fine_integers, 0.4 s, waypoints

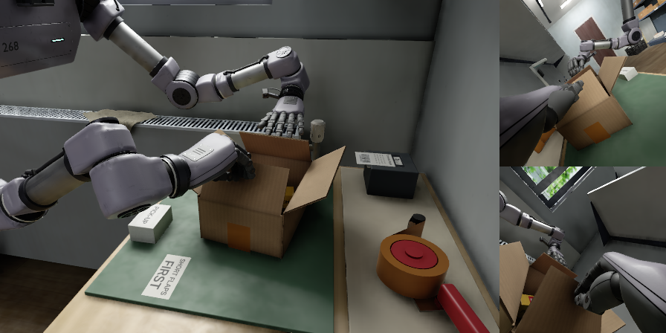R 538 -82 899, 36 63 -69, 35 60 72, 0, tips 14 40 124, 21 50 125, 5 50 125, -11 51 122, -29 52 109. L 569 198 843, 1 -39 -92, -3 92 -39, 29, tips 56 -104 74, 30 -144 97, 5 -152 103, -20 -144 98, -44 -122 85. Base. Camera 708 -617 1182, -23 87 -44, 97 26 0
53777,-8228,89857,7026,26257,11239,0,1443,4049,12447,2064,4991,12521,500,4982,12515,-1108,5073,12163,-2918,5240,10949,56863,19792,84266,-460,30750,-6197,2936,5561,-10363,7418,3033,-14351,9661,500,-15247,10271,-2006,-14429,9788,-4431,-12217,8505,0,0,0

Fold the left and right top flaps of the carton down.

52157,-4237,86148,6363,27025,10592,0,1579,5315,11918,1972,4483,12252,500,4699,12321,-1153,5064,12165,-2942,5231,10950,58214,13590,81773,1349,30967,-6303,3009,5621,-10329,7416,2992,-14421,9593,500,-15395,10122,-2018,-14439,9775,-4409,-12224,8501,-10,17,1
